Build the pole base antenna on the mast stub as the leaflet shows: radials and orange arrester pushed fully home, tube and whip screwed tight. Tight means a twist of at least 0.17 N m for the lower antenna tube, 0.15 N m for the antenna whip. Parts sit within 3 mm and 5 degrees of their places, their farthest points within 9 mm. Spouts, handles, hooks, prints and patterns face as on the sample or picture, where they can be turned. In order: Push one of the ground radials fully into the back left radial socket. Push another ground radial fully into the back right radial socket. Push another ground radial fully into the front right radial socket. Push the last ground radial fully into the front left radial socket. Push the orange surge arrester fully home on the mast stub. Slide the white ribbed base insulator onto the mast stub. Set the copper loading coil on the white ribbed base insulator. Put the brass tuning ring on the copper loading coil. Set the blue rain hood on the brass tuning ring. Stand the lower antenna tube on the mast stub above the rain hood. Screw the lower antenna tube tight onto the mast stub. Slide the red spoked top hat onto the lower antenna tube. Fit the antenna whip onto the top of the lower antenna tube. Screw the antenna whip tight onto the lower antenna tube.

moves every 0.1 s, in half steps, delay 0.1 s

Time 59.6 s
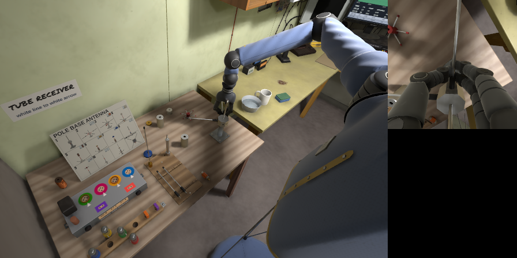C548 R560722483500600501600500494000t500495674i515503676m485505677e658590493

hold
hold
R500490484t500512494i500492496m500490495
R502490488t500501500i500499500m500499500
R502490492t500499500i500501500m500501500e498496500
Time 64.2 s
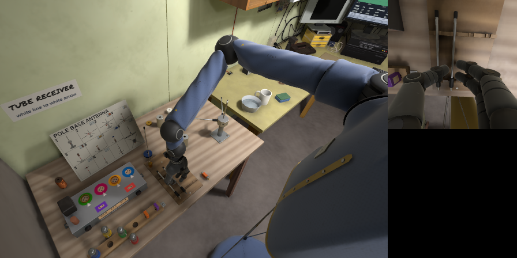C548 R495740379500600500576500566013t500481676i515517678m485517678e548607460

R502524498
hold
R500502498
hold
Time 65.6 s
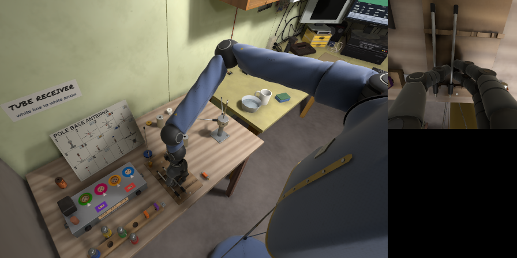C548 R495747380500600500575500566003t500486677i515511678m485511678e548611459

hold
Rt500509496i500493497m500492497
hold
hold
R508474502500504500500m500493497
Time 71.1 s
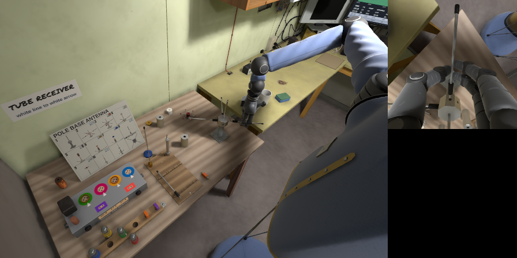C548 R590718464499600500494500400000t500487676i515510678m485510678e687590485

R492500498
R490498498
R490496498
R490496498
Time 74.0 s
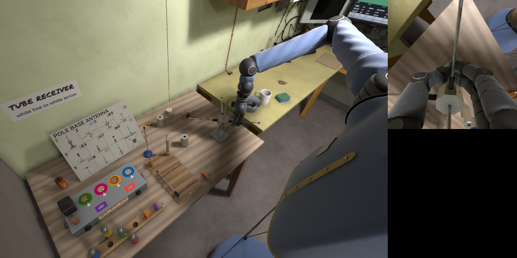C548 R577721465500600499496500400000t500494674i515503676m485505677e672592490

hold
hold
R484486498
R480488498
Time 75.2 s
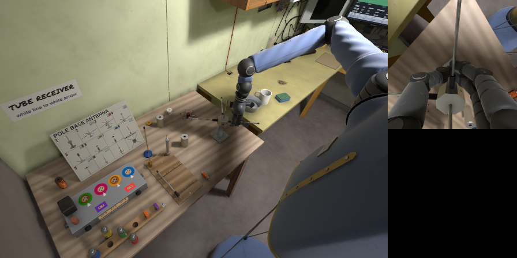C548 R576722465500600499495499400000t500494674i515502676m485504677e670592490

hold
R486484494t500518491i500488494m500486493
R496484492t500506497i500496498m500495498
R500484492t500499500i500501500m500501500
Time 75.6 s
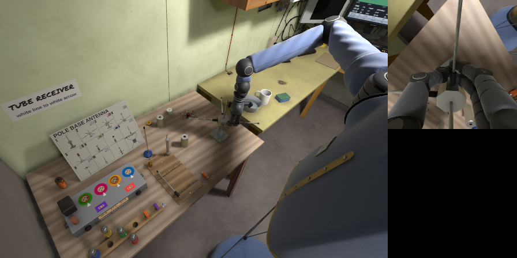C548 R574722466500600499495499400000t500493675i515502676m485504677e669592491

R502480492t500498500i500502500m500502500e508490498
R502460494t500498499i500503500m500503500
R500436490500498500500t500499498i500504500m500503499
R496414468500488500500t500498498i500508499m500505498
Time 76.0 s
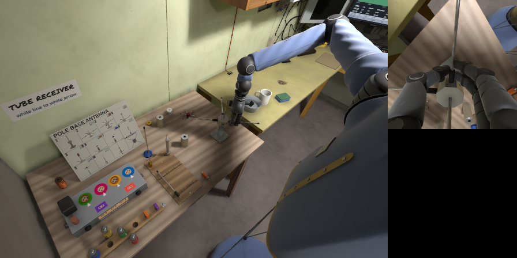C548 R574718465499600500495499400007t500482678i515510678m485513680e670591490

R493410438500474500500t500498498i500508500m500505498
R489438408500462498500t500497501m500506500e468480510
R485468388500452498500i500503501e440488513
R477490380500446498500t500500501m500501501e418500517
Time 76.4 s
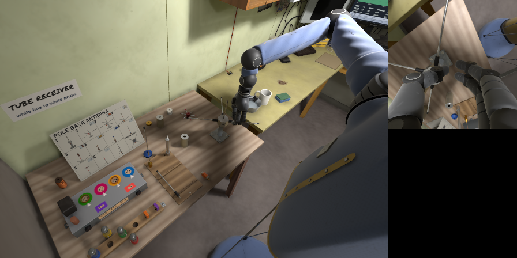C548 R573703450499600500517500402012t500482676i515516677m485516677e668586491

R467502382500444498500e396508517
R451510388498442498500e374512513
R439516399498440500500e366514503
R427520411500440500500e360518497
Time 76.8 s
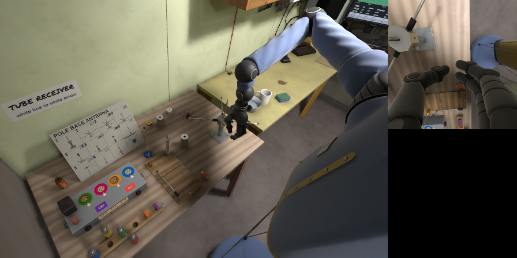C548 R564704426500600500557500418012t500482676i515517678m485517678e643586494

R417522423500442500500e364524489
R409526429498442500500e368522479
R403528433498440500500
R403530433500438500500
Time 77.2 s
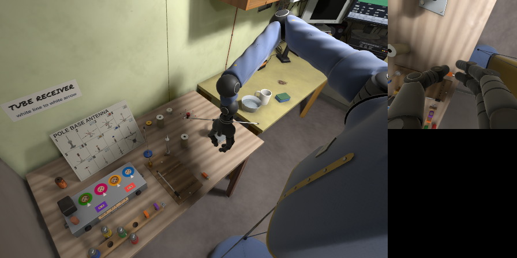C548 R545710410500600500587500451012t500482676i515517678m485517678e609590491

R401530433500440502500i500501500
R399528433500440502500e386522455
R401528435500440502500e390516449
R403528435500440502500e398514447
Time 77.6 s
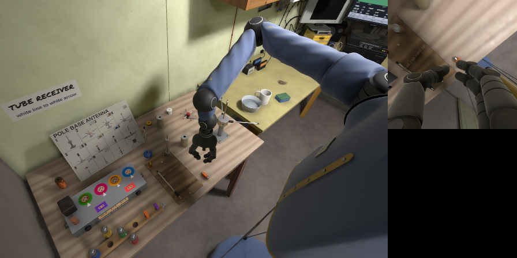C548 R523717396501600500600499496013t500482676i515517678m485517678e580595481

R405528435500440502500
R405530435500440502500
R407530437500442502500
R416532445500450502500
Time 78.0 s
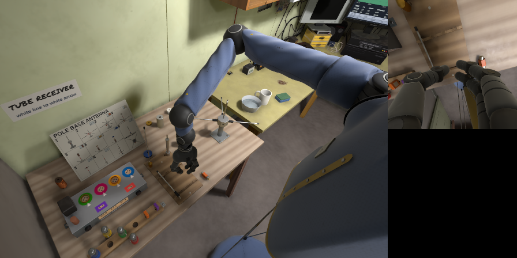C548 R502724382501600500591499540013t500482676i515517678m485517678e556599467

R432536453500458502500
R456536470500472502500
R476534484500484502500
R490522494e494512492
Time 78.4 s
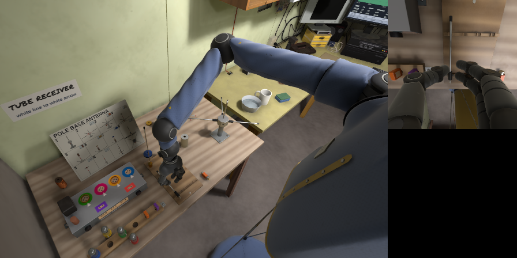C548 R488733373501600500577499564013t500482676i515517678m485517678e542604456

Re500500500
hold
hold
R502514498
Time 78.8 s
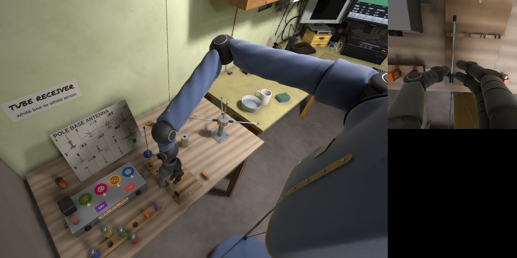C548 R488735373500600500576500565013t500482676i515517678m485517678e541605454

R502530498
R502542498500498502500
R500542498
R500534498
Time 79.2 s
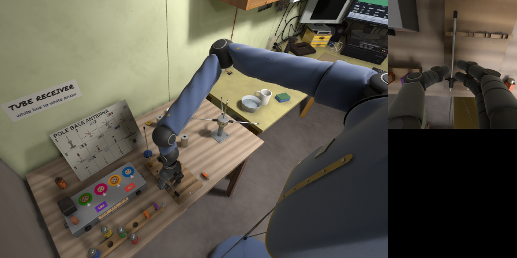C548 R488742373500600500575500566013t500482676i515517678m485517678e541609454

R500524498
R502510498
hold
R500498496
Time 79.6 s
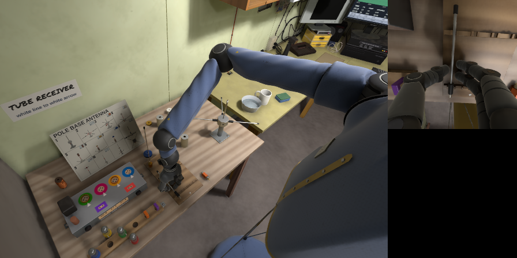C548 R488747373500600500575500566013t500482676i515517678m485517678e542613453

hold
hold
R500498498
hold
R500498500
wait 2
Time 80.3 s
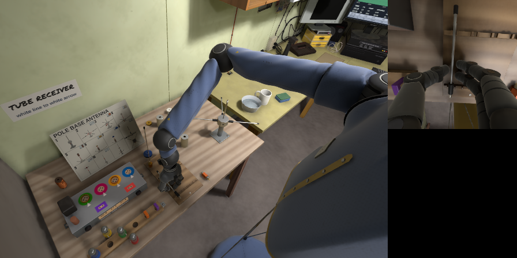C548 R488747373500600500575501566013t500482676i515517678m485517678e542613453

hold
Rt500504500i500496500m500495500
hold
Rt500505500i500496500m500495500
Rt500505500i500495500m500495500
Rt500505500m500495500
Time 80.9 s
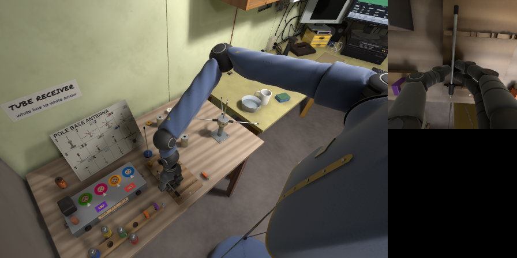C548 R488747373500600500575501566005t500486676i515514678m485513678e542613453

Rt500499500i500495500m500499500
Rt500503498i500498499m500497498
Rt500507497i500496498m500494497
Rt500511495i500495497m500492497
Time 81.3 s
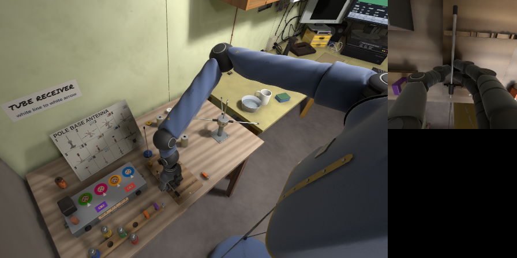C548 R488747373500600500575500566003t500486677i515511678m485512679e542613453

Ri500494497
hold
Rm500492497
hold
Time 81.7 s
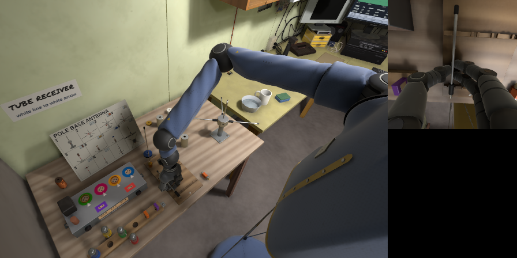C548 R487747373500600500575501566000t500488676i515511678m485511678e542613453

hold
R506478502500508500500
R512456508500522500500
R528456520500546500500
R544468532500568500500
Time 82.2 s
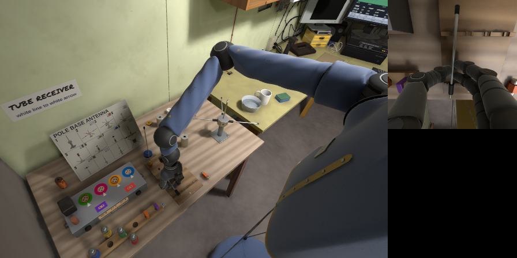C548 R489742374499600500580501560000t500488676i515511678m485511678e544611455

R552476540500580500500e558504546
R552478540500584498500e560502547
R552480540500586498500e562508543
R552482540500584500500e554484538
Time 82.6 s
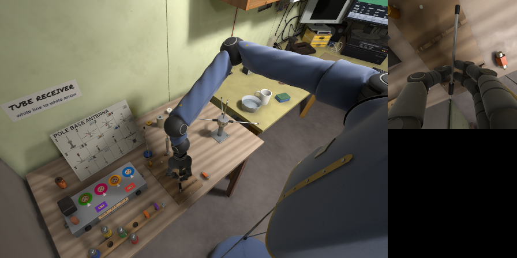C548 R498737382499600500599501515000t500488676i515511678m485511678e556611465

R554482540500584500500e548466536
R552480540500586498500e556478538
R554484538500584498500e566498539
R554482542500584500500e574500539
